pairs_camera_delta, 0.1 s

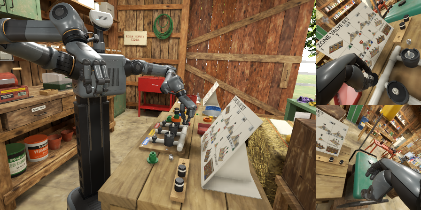R -183 -43 522, -4 97 24, 75 19 -63, 39, tips 17 18 123, 26 75 124, 6 74 124, -13 40 67. L 157 84 999, -5 97 25, -72 -21 67, 0, tips 16 -35 123, 24 -57 124, 6 -45 64, -13 -42 57. Base. Camera 431, 4 -97 -25

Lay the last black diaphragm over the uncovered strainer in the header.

R: position x=+0 y=+0 z=-1 rotation rx=+0.0 ry=+0.0 rz=+0.0 grip=+1 thumb thumb_x=+0 thumb_y=+0 thumb_z=+0 index index_x=+0 index_y=+0 index_z=+0 middle middle_x=+0 middle_y=+0 middle_z=+0 ring ring_x=+0 ring_y=-1 ring_z=-1 | L: position x=-36 y=+1 z=-42 rotation rx=-0.1 ry=+1.9 rz=+0.5 thumb thumb_x=+3 thumb_y=-9 thumb_z=-2 index index_x=-1 index_y=+9 index_z=-3 middle middle_x=+0 middle_y=+0 middle_z=+0 ring ring_x=+0 ring_y=+1 ring_z=+0 | base forward=+0 left=+0 turn_left=+0.0
